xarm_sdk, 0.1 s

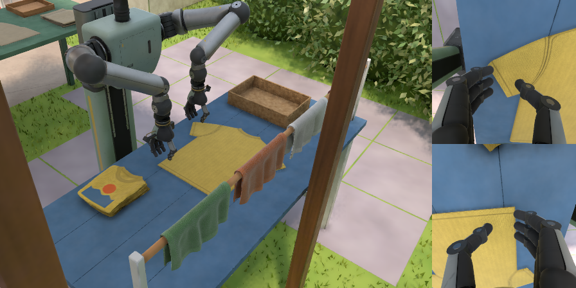R 425 -167 848, 0 0 -100, -100 2 0, 38, tips 0 -30 145, 23 26 146, 0 26 146, -23 26 146. L 346 139 837, -1 0 -100, 100 1 -1, 38, tips 0 29 145, 23 -27 147, 0 -27 147, -23 -27 147. Base. Camera 1370 -1086 1908, -47 64 -61, 79 61 3
right.set_servo_cartesian([425.4, -167.0, 847.6, 180.0, -0.2, -91.4])
right.set_gripper_position(255)
right.move_thumb(0.0, -29.9, 145.0)
right.move_index(23.0, 25.6, 146.4)
right.move_middle(0.0, 25.6, 146.4)
right.move_ring(-23.0, 25.6, 146.4)
left.set_servo_cartesian([345.5, 139.1, 837.3, -179.3, 0.0, 90.4])
left.set_gripper_position(258)
left.move_thumb(0.0, 29.1, 145.0)
left.move_index(23.0, -26.9, 146.6)
left.move_middle(0.0, -26.9, 146.6)
left.move_ring(-23.0, -26.9, 146.6)
base.move(0.0, 0.0, 0.0)

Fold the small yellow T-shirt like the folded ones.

right.set_servo_cartesian([425.2, -167.1, 842.1, 179.9, -0.2, -90.5])
right.set_gripper_position(185)
right.move_thumb(0.0, -19.9, 142.0)
right.move_index(23.0, 19.5, 145.3)
right.move_middle(0.0, 19.6, 145.3)
right.move_ring(-23.0, 19.6, 145.3)
left.set_servo_cartesian([345.5, 139.9, 836.3, -179.3, 0.0, 90.4])
left.set_gripper_position(191)
left.move_thumb(0.0, 27.0, 145.1)
left.move_index(23.0, -24.9, 146.6)
left.move_middle(0.0, -24.9, 146.6)
left.move_ring(-23.0, -24.9, 146.6)
base.move(0.0, -0.1, 0.0)
